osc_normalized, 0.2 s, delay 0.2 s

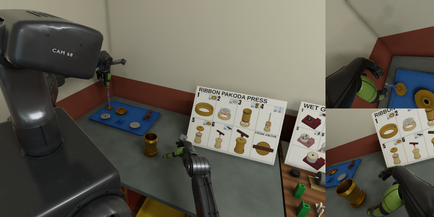R 482 93 81, -13 81 -58, 99 16 1, 82, tips 16 -2 125, 23 95 125, 6 96 125, -10 40 66, -22 39 60. L 507 690 165, -1 1 -100, -36 -93 0, 32, tips 15 -23 124, 24 -70 125, 6 -70 125, -10 -40 67, -21 -39 60. Base. Camera -16 -346 669, 60 62 -50, 74 -67 5

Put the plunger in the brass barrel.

[0.000, 0.000, 0.000, 0.000, 0.000, 0.000, -0.72, 0.000, 0.000, 0.000, 0.000, 0.000, 0.000, 0.000, 0.000, 0.000, 0.000, 0.000, 0.000, 0.000, 0.000, 0.000, 0.009, 0.006, -0.095, 0.000, 0.000, 0.000, 0.71, 0.001, -0.027, -0.014, -0.001, 0.022, -0.007, 0.000, 0.016, -0.007, 0.000, -0.006, -0.005, 0.000, 0.005, -0.002, 0.000, 0.000, 0.000]
